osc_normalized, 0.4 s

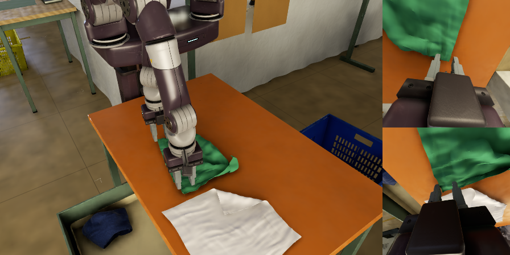R 490 -184 837, 0 0 -100, 23 97 0, 30. L 270 -145 838, 0 1 -100, -21 -98 0, 30. Base. Camera 992 -461 1481, -67 41 -62, 54 84 -3

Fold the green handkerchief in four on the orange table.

[0.011, -0.001, -0.139, -0.001, -0.005, 0.018, 0.37, 0.023, -0.015, -0.148, 0.002, 0.005, 0.008, 0.36, 0.000, 0.000, 0.000]
